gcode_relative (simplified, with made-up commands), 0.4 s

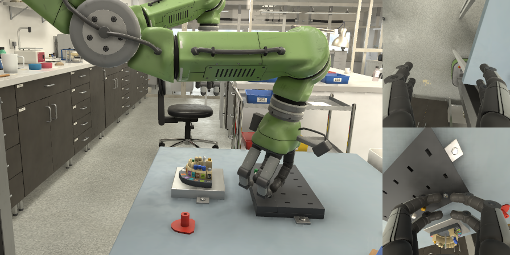R 496 -140 30, -17 15 -97, -66 -75 0, 14, tips 18 -15 131, 18 15 131, -18 15 131, -18 -15 131. L 453 332 157, 0 0 -100, 0 -100 0, 126, tips 18 74 147, 18 -74 147, -18 -74 147, -18 74 147. Base. Camera 307 -755 298, 9 97 -24, 100 -9 2

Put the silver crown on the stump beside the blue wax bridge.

T1 G91 G1 X0.3 Y0.2 Z-1.6 A0.0 B0.0 C0.0 S3.1
T1 M100 (thumb) 0.0 5.9 0.0
T1 M100 (index) 0.0 -6.1 0.1
T1 M100 (middle) 0.0 -4.6 0.0
T1 M100 (ring) 0.0 5.1 0.1
